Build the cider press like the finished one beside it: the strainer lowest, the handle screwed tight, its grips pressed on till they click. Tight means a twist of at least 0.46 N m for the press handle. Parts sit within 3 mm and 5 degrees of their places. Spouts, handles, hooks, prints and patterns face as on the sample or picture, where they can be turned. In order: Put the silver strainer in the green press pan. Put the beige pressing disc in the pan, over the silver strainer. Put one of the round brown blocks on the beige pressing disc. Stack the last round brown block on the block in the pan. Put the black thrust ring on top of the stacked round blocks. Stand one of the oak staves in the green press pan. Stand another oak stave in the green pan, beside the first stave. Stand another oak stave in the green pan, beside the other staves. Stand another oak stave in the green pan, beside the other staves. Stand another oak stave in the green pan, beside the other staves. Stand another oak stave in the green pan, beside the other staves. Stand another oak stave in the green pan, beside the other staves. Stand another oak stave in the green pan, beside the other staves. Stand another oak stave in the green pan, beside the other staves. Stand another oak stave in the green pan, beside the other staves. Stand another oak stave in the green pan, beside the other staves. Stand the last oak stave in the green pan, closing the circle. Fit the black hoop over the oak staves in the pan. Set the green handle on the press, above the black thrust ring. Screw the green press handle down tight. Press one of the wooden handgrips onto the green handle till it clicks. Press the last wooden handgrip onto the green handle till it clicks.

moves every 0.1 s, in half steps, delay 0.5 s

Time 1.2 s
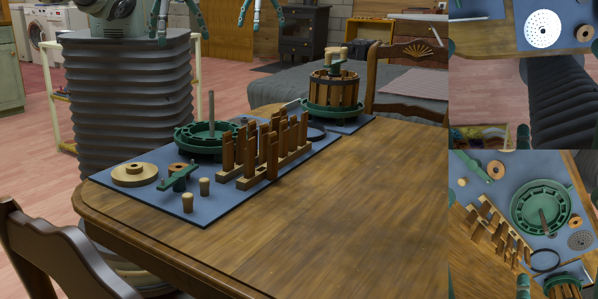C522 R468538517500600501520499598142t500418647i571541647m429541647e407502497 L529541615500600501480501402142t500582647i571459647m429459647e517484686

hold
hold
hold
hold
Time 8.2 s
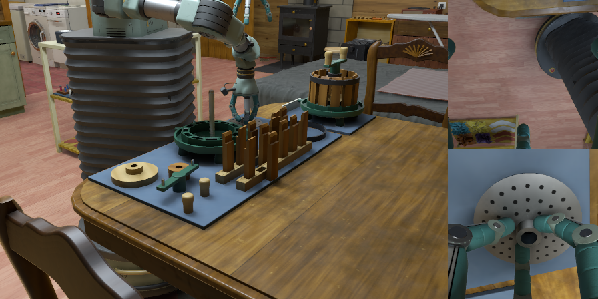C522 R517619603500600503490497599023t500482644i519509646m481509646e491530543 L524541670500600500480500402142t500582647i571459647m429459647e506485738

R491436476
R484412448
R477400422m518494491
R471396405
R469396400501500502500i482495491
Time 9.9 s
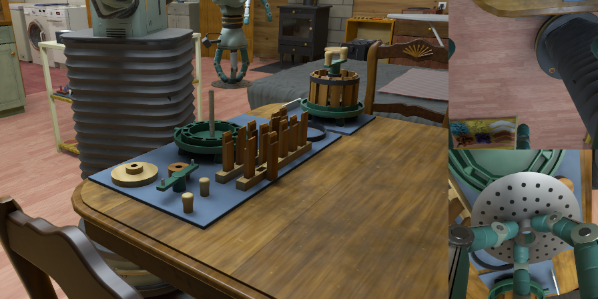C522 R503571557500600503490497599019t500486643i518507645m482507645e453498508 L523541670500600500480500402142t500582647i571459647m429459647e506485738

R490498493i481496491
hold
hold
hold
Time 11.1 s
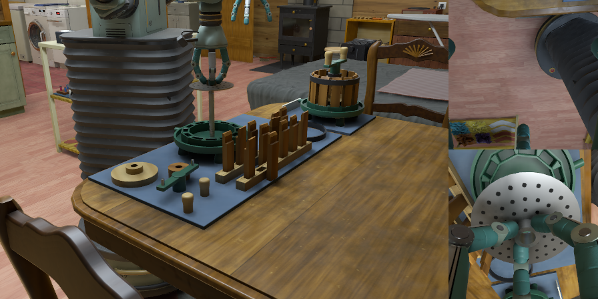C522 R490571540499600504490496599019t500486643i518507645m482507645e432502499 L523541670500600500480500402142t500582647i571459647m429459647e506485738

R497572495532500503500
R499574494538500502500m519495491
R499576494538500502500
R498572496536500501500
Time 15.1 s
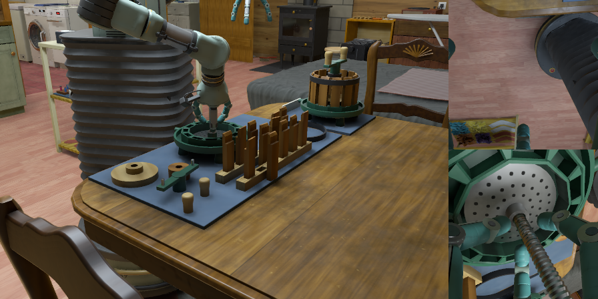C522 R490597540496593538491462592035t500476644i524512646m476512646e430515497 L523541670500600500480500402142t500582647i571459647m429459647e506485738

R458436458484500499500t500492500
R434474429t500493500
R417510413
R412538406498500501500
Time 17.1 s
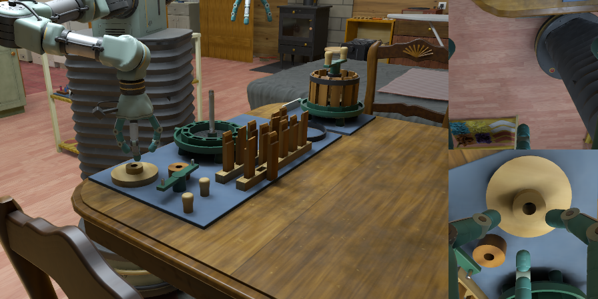C522 R443606495500600501490499599055t500465647i530517646m469518647e375529504 L523540670500600500480500402142t500582647i571459647m429459647e506485738

hold
R499498503
hold
hold
hold
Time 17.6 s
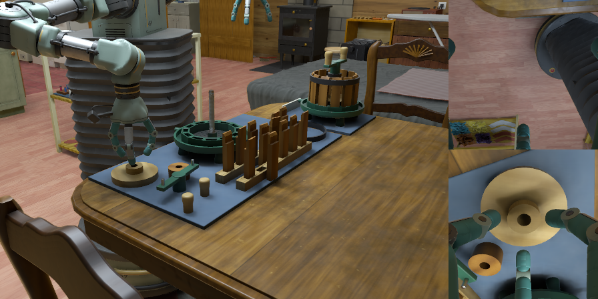C522 R442607495500600500490500599055t500465647i530517646m469518647e374529504 L523541670500600500480500402142t500582647i571459647m429459647e506485738

R498504501m501500500
R498512501t500505499i494497499m506496499
R498526501t500502500i499499500m502499500e513494494
R496536502t500506499i493496498m508496498e520486491
R496536502t500499500i501501500m499501500e520486491
R496528502e518486492
Ri503502501
hold
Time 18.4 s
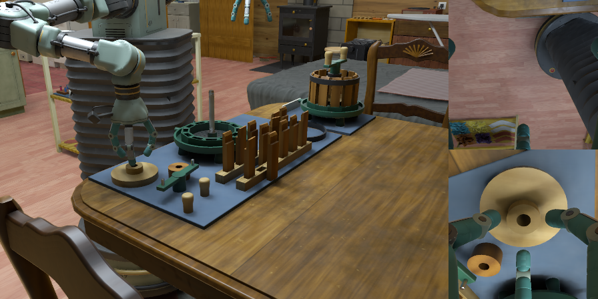C522 R442608496500600500490500599050t500467646i528516646m471516646e375529504 L523541670500600500480500402142t500582647i571459647m429459647e506485738

hold
Rt500503500i497498500m503498500
Rt500504500
Ri496498500
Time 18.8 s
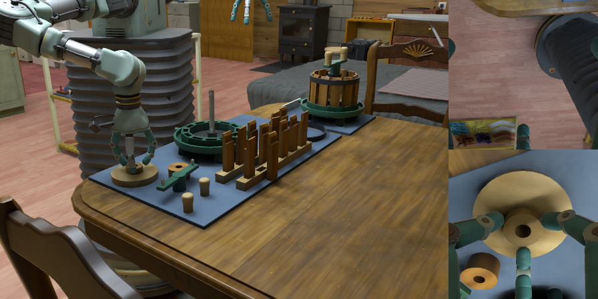C522 R441614496500600500490500599048t500467646i528516646m473516646e378527502 L523541670500600500480500402142t500582647i571459647m429459647e506485738

Rt500504500i497498500m503498500
Rt500504500i497498500m503498500
Ri497498500m503498500
Rt500499500i501500500m504498500
Rt500503499i496498499m504498499
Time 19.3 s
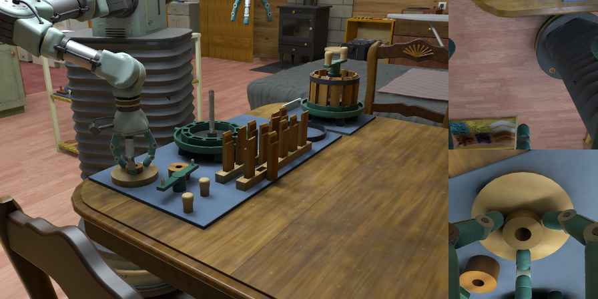C522 R441615496500600500490500599045t500470646i526515646m474515646e378526502 L523541670500600500480500402142t500582647i571459647m429459647e506485738

Rt500510497i488493495m512493495
Rt500517493i479488490m519489490
R501494502t500517493i479488489m520488489
R506468508
R517438517m519488490
R536410534i481488490
R552398551
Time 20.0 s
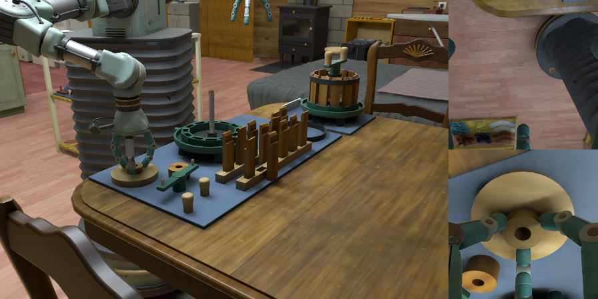C522 R441615496500600500490500599038t500473646i523514646m477513646e378526502 L523541670500600500480500402142t500582647i571459647m429459647e506485738

R564392563
R569392567
R567392568
R567392568
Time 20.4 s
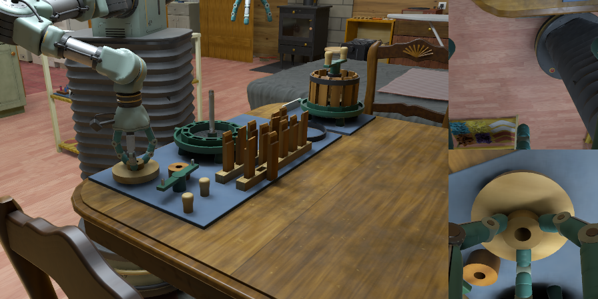C522 R443611497500600500490500600035t500474646i522513646m478513646e377526502 L523541670500600500480500402142t500582647i571459647m429459647e506485738

R569394567500500500500
R570400569
R573410572
R577426576
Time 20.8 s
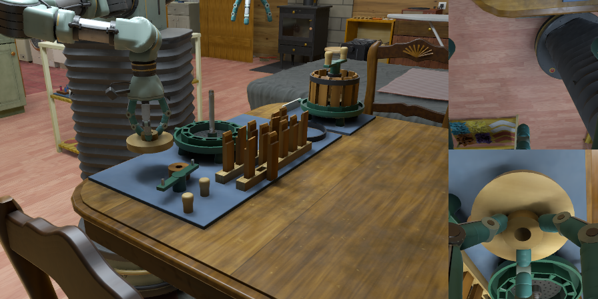C522 R454591507500600500490500599035t500474646i522513646m478513646e386522499 L523541670500600500480500402142t500582647i571459647m429459647e506485738

R584446582e626450501
R591464586
R590484584
R581498579i481487490m518487490
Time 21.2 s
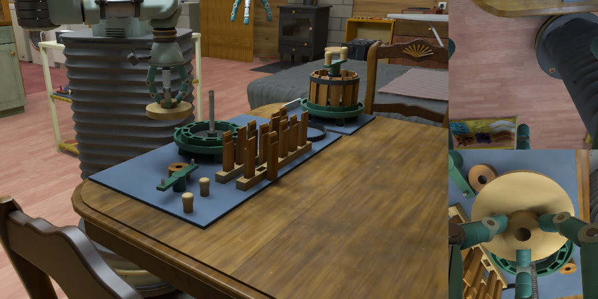C522 R465576517500600500490500600035t500474646i522513646m478513646e398518497 L523541670500600500480500402142t500582647i571459647m429459647e506485738

R554504554
R526502528
R506500508
hold
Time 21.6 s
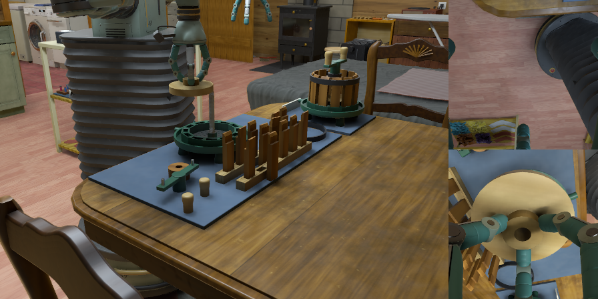C522 R481565533500600500490500600035t500474646i522513646m478513646e424509497 L523541670500600500480500402142t500582647i571459647m429459647e506485738

hold
hold
hold
R497504499
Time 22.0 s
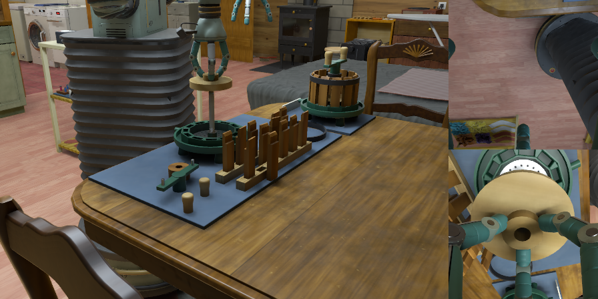C522 R490566542500600500490500600035t500474646i522513646m478513646e434507499 L524541670500600500480500402142t500582647i571459647m429459647e506485738

R497514499498500501500i482486490
R497522499
R498530501
R498542501
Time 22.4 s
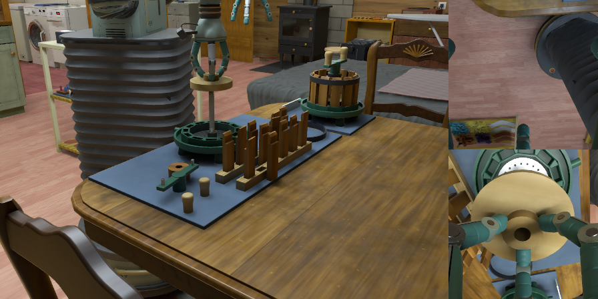C522 R490566542500600500490500600035t500474646i522513646m478513646e434507499 L523540670500600500480500402142t500582647i571459647m429459647e506485738

R496556502
R497566499
R497572499
R497574499
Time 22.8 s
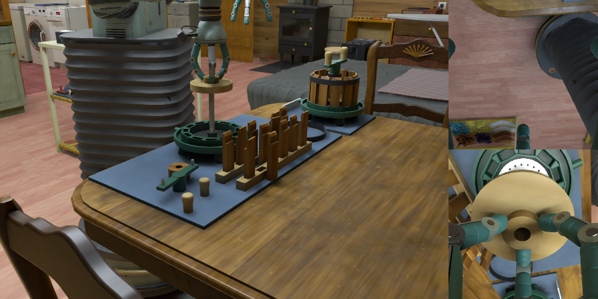C522 R490569542500600499490501600035t500474646i522513646m478513645e435509499 L523541670500600500480500402142t500582647i571459647m429459647e506485738

R497574499
R497574499e512526503
R498572501
R498560501
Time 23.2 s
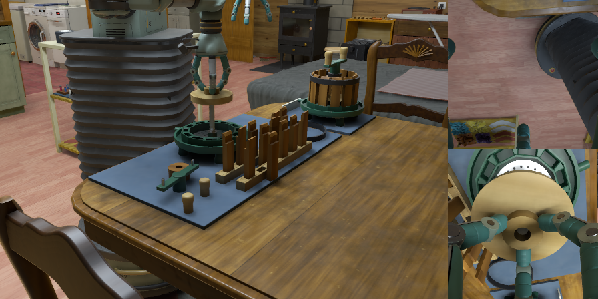C522 R490579542499600499490501599035t500474646i522513646m478513645e436514499 L523541670500600500480500402142t500582647i571459647m429459647e506485738

R496544502
R496524502
Rt500517493m517487491
hold
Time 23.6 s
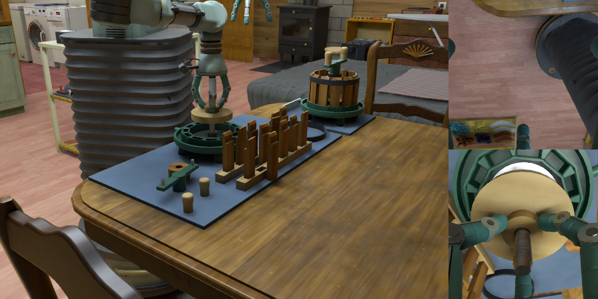C522 R490592542499600499490501599035t500474646i522513646m478513645e437519499 L523541670500600500480500402142t500582647i571459647m429459647e506485738

hold
R497498499t500513495i486490493m513490494
Rt500504498i495496498m505497498
Rt500499500i501500500m499500500
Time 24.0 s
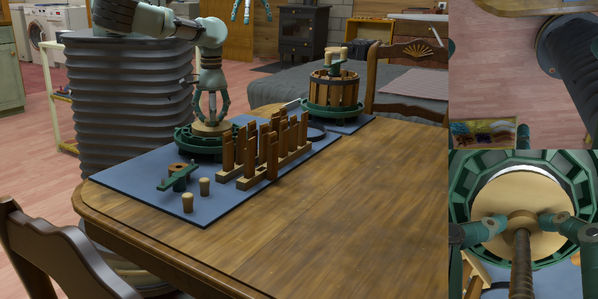C522 R490599542499600499490501599035t500474646i522513646m478513645e438521500 L523541670500600500480500402142t500582647i571459647m429459647e506485738

Rt500498500i502501500m498501500
Rt500497500i503502500m497502500
Rt500497500i503502500m497502500
Rt500496500i504503500m496503500
Rm496502500
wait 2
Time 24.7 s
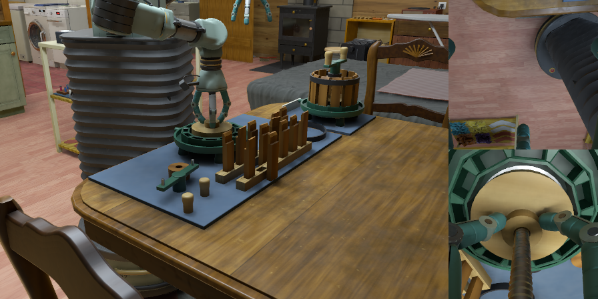C522 R490600542500600499490501599041t500471646i525514646m476514646e438521500 L523541670500600500480500402142t500582647i571459647m429459647e506485738

R500496500
R500484500i501500501m499501501
R500466500
R497436499
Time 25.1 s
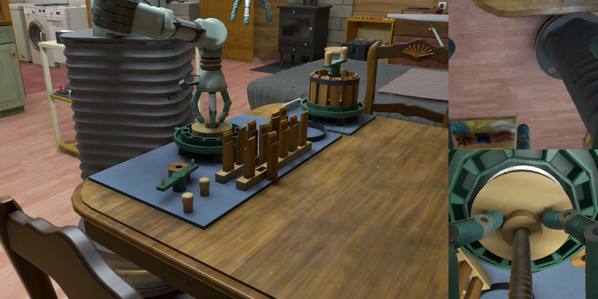C522 R490600542500600499490501599049t500467646i528516646m472516646e438521500 L523541670500600500480500402142t500582647i571459647m429459647e506485738

R497406499
R498386501
R498376501
R499378507498498501500
R499386518498494501500t500495501i503502500m497502500e510442507
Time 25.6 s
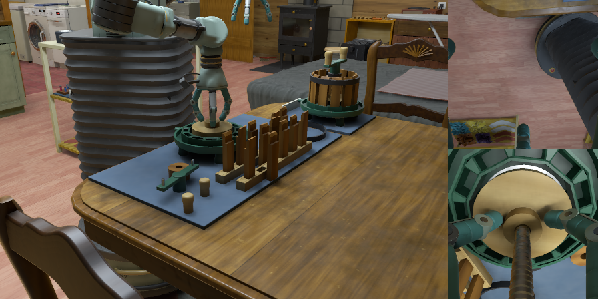C522 R490598542499600499490501600051t500467646i529517647m471517647e438521499 L523541670500600500480500402142t500582647i571459647m429459647e506485738

R502416547500482500500t500493501i506504500m494503500e534450515
R503450578501470502500t500493500e559466523
R505490601501460502500e580484529
R506522608501454502500
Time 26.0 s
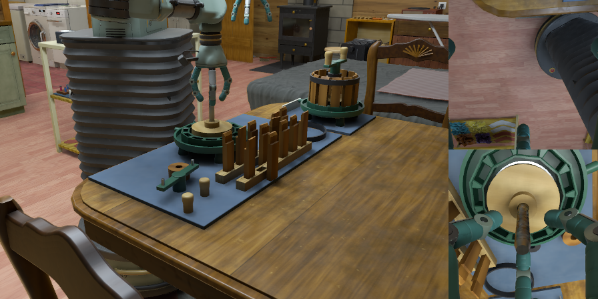C522 R490578542500600499490501600052t500467646i529517647m470517647e435512499 L523541670500600500480500402142t500582647i571459647m429459647e506485738

R506554603502452499500
R504578595502452499500
R502596585502452499500
R503604578502452499500
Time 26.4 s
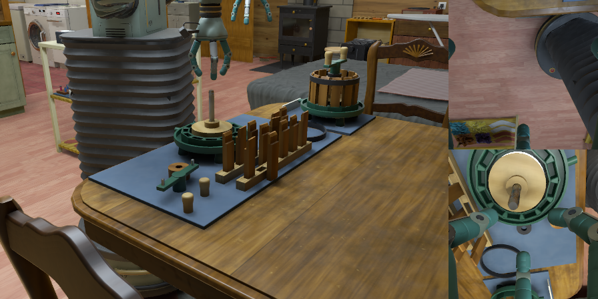C522 R491565550500600499479501598064t500460647i534520647m465520647e443505502 L523541670500600500480500402142t500582647i571459647m429459647e506485738

R502608570502456499500
R501610559502462499500
R501610539502474499500e541564532
R499604522502484499500
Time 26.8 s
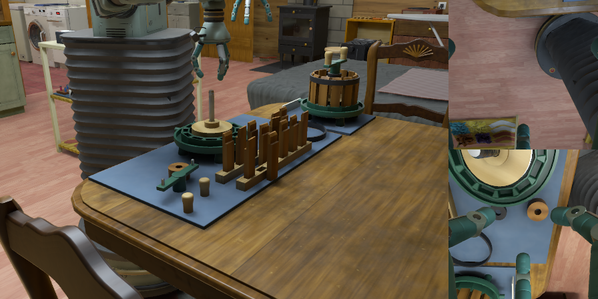C522 R492574568500600498452501588066t500459646i535520647m465520647e459510509 L524541670500600500480500402142t500582647i571459647m429459647e506485738

R499584507
R496558502
R497530499
R497512499
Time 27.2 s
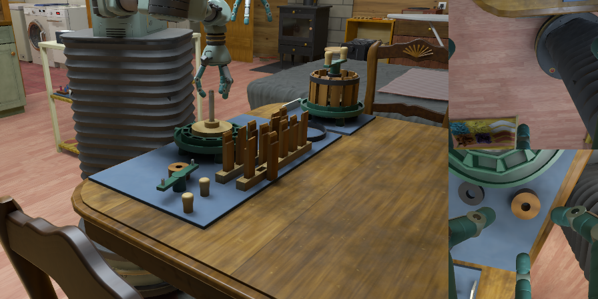C522 R493593580500600499432501573066t500459646i535520647m465520647e470521517 L524541670500600500480500402142t500582647i571459647m429459647e506485738

hold
hold
hold
hold
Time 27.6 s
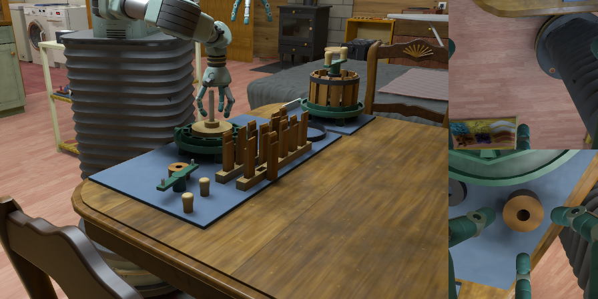C522 R493607582500600500428500570066t500459646i535521647m465520647e471528518 L523541670500600500480500402142t500582647i571459647m429459647e506485738

hold
R498498496
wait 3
R497506499i499499500m501500500
R497514499t500504499i494496498m506497498
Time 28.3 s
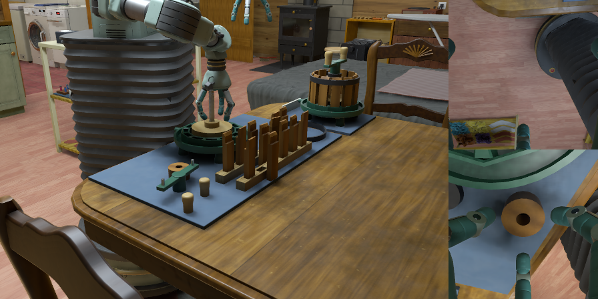C522 R493608582500600500428500570066t500459646i535521647m465520647e471528518 L523541670500600500480500402142t500582647i571459647m429459647e506485738

R497528499t500502500i498499500m502499500
R497538499t500506499i492496498m508496498
R497536499t500500501i502501501m499501501
R497528499
R497516499i504502501m496502501
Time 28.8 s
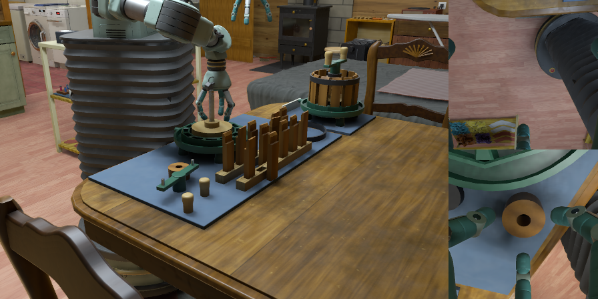C522 R493609581500600500428500570064t500459646i534520647m466520647e471529518 L523541670500600500480500402142t500582647i571459647m429459647e506485738

Rt500499500
hold
Rt500505500i496498500m504497500
Ri495497500
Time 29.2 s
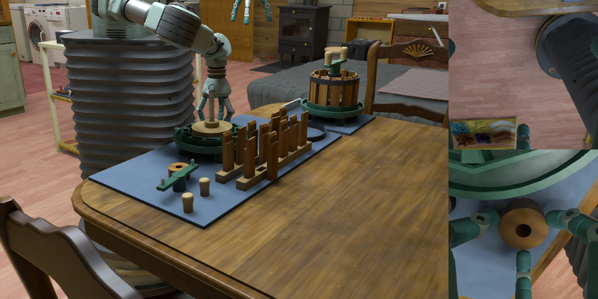C522 R493615581500600500428500570058t500462647i532518647m469519646e471533519 L523541670500600500480500402142t500582647i571459647m429459647e506485738

Rt500505500
Rt500506500i495497500m505498500
Rt500506500i495497500m505498500
Rt500501500i499500500m502499500
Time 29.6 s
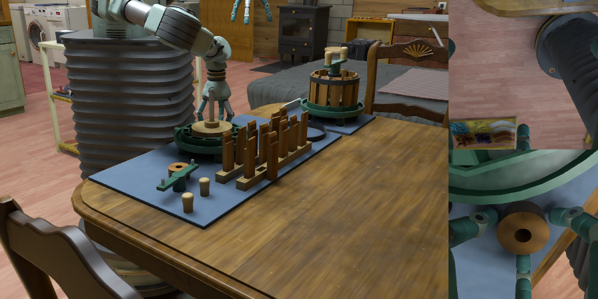C522 R493616581500600500428500570061t500461647i534519647m467519647e471534519 L523541670500600500480500402142t500582647i571459647m429459647e506485738

Rt500506498i492495497m507495497
Rt500511496i484491494m515491494
R497496499t500517494i479487491m520488491
R497486499i480488491
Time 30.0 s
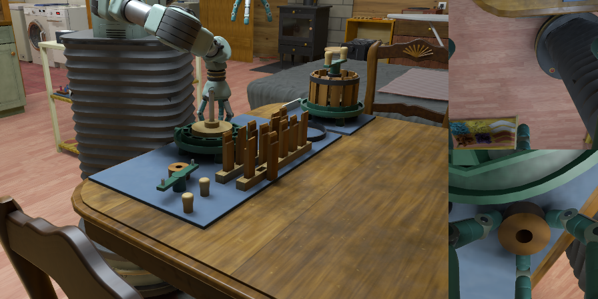C522 R493616581500600500428500570050t500467647i529517647m471517647e471534519 L523541670500600500480500402142t500582647i571459647m429459647e506485738

R497472499
R499446498
R498422496i481490492
R497404488
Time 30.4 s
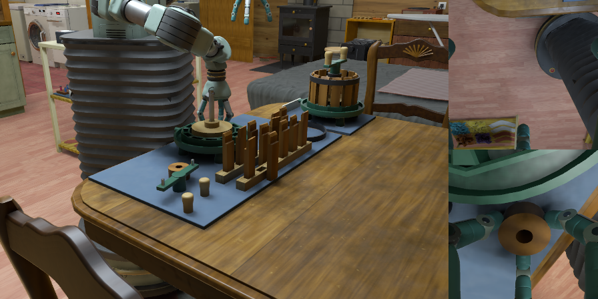C522 R493616581500600500428500570048t500468647i528516647m472516646e471534519 L523541670500600500480500402142t500582647i571459647m429459647e506485738

R495394476e477428475
R493394457e460422466 Le504500498
R493394442
R491398429
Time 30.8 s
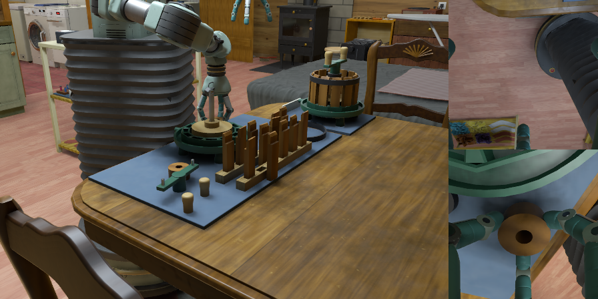C522 R493609581500600500428500570047t500469647i527515646m472516646e470529518 L523541670500600500480500402142t500582647i571459647m429459647e506485738

R491396425
R492398422
R492404417
R492420411
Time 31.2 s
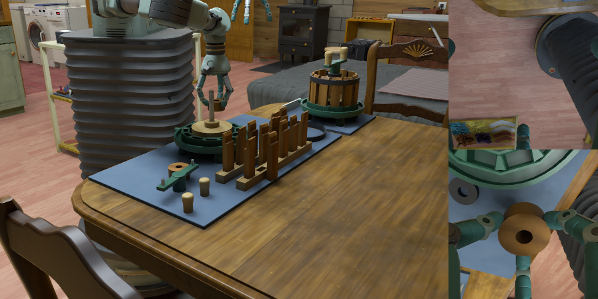C522 R492591575500600500428501570047t500469647i527516646m472516646e465517513 L523541670500600500480500402142t500582647i571459647m429459647e506485738

R490438403
R489468401
R489490406
R491502434
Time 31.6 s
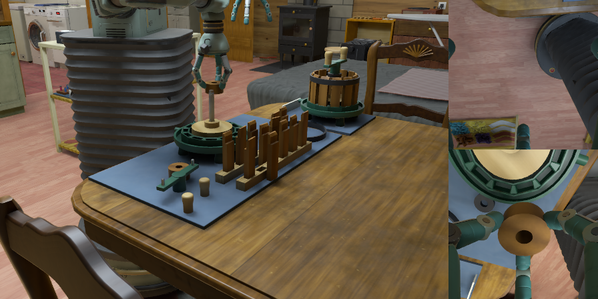C522 R491574562500600500428500570047t500469647i527516646m472516646e451507505 L523541670500600500480500402142t500582647i571459647m429459647e506485738

hold
R498500490
hold
hold
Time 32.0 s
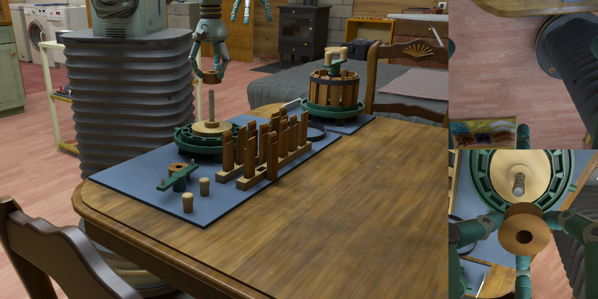C522 R490567546500600500428500570047t500469647i527516646m472516646e437505500 L523541670500600500480500402142t500582647i571459647m429459647e506485738

hold
hold
R499506498
R501512497
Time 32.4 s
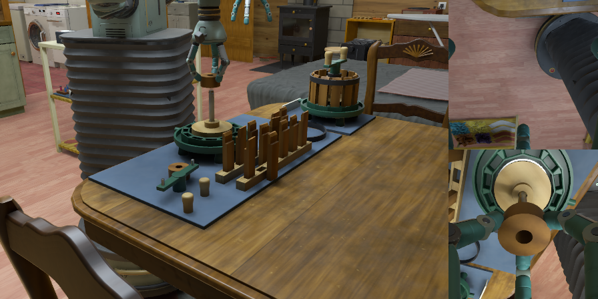C522 R490567541500600500428500570047t500469647i527516646m472516646e434506499 L523541670500600500480500402142t500582647i571459647m429459647e506485738

R501522497497500499500
R499528498
R498538501e504510498
R498550501e506514499
R498562501
R497570499
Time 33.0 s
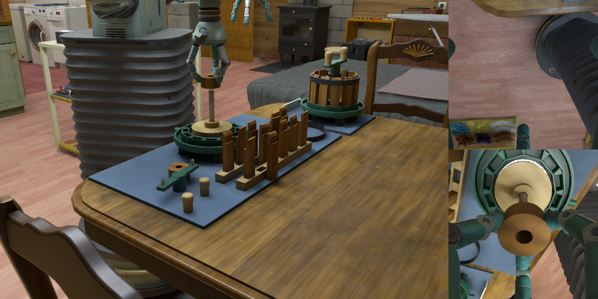C522 R490569541500600500428500570047t500469647i527516646m472516646e434507499 L523541670500600500480500402142t500582647i571459647m429459647e506485738

R497574499
R497570499
R498558501
R498544501
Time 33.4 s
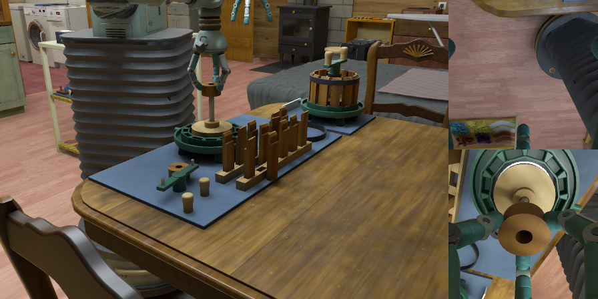C522 R490575541500600498428501570047t500469647i527516646m472516646e435508499 L523541670500600500480500402142t500582647i571459647m429459647e506485738

R498524501
R497510499
hold
hold
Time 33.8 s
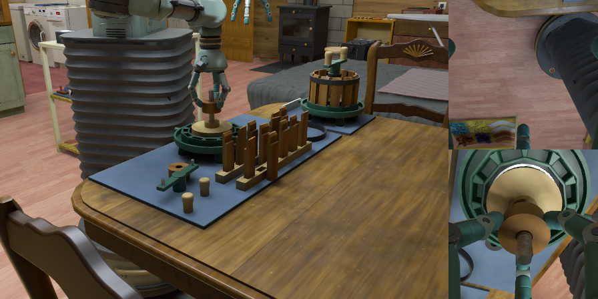C522 R490589541500600498428501570047t500469647i527516646m472516646e437514499 L523541670500600500480500402142t500582647i571459647m429459647e506485738

hold
Rt500512496i485493495m515492495
Rt500504499i495497499m505497499
Rt500499500i501500500m499500500
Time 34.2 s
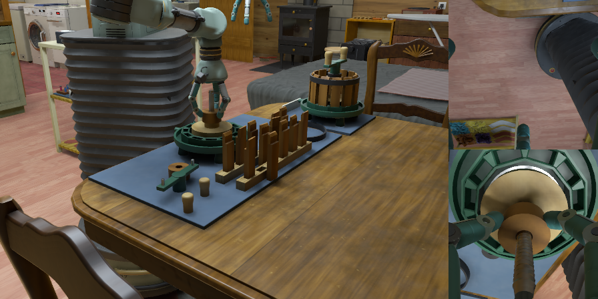C522 R490593541500600498428501570047t500469647i527516646m472516646e437516499 L523541670500600500480500402142t500582647i571459647m429459647e506485738

Rt500498500i502501500m498501500
Rt500497500i502501500m497502500
Rt500496500i503502500m497502500
Rt500495500i505503500m495503500
Rm497502500
Ri502502500
Ri501501500
R498496501
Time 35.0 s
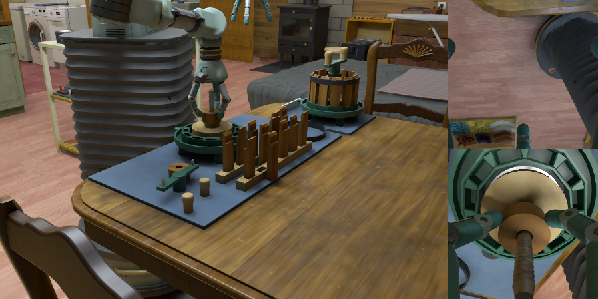C522 R490593541500600499428501570054t500465647i530517647m469518647e437516499 L523541670500600500480500402142t500582647i571459647m429459647e506485738

R498484501
R498466501
R499436498
R499410498
R499390498
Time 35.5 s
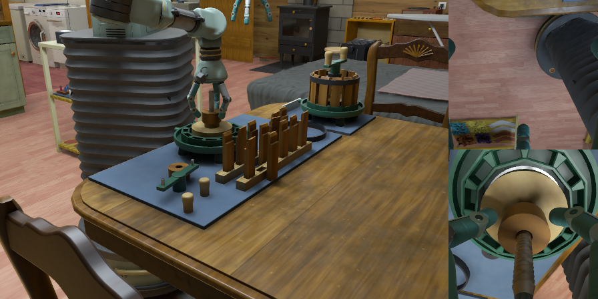C522 R490593541500600498428501570062t500461647i534520647m466519647e437516499 L523541670500600500480500402142t500582647i571459647m429459647e506485738

R497386493500504500500t500498500i501501500m498501500e485448500
R498406472502512499500
R499434450503524501500
R497464427501536502500
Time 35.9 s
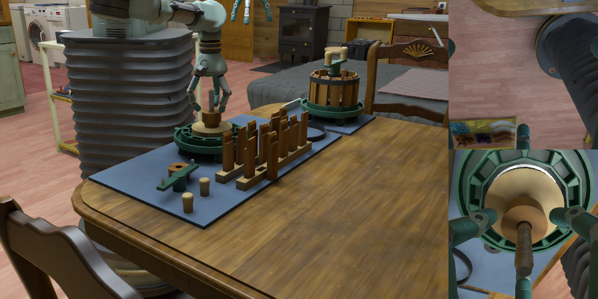C522 R490584541501600498428502570062t500461647i534520647m466519647e435513499 L523541670500600500480500402142t500582647i571459647m429459647e506485738

R490486412500544500500
R477508412500548500500
R465528419500548500500
R457548427500548500500
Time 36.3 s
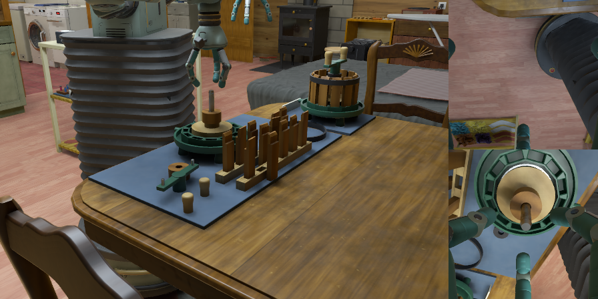C522 R490568537501600499433501574065t500459647i535520647m465520647e431506499 L523541670500600500480500402142t500582647i571459647m429459647e506485738

R456562434500550500500
R455568437500550500500
R457570441500550500500
R456570439500548500500
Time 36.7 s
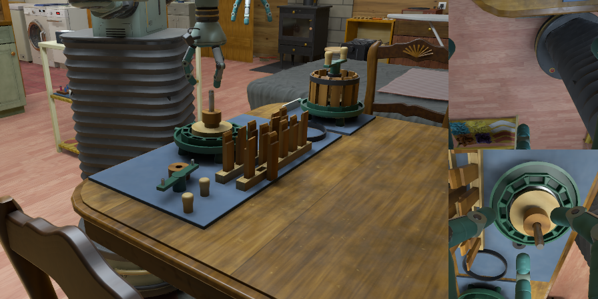C522 R488568523500600500455500589065t500459647i535521647m465520647e422509497 L523541670500600500480500402142t500582647i571459647m429459647e506485738

R456570439500548500500
R456570439500548500500
R458572442500548500500
R464578451500542500500
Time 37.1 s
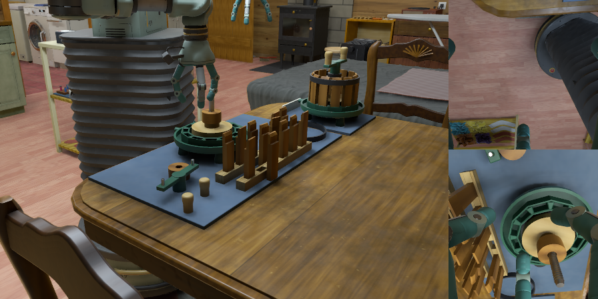C522 R481578513500600500479500598065t500459647i535521647m465520647e414514496 L523541670500600500480500402142t500582647i571459647m429459647e506485738

R471582461498532501500
R483576477498520501500
R490564489
R496540497
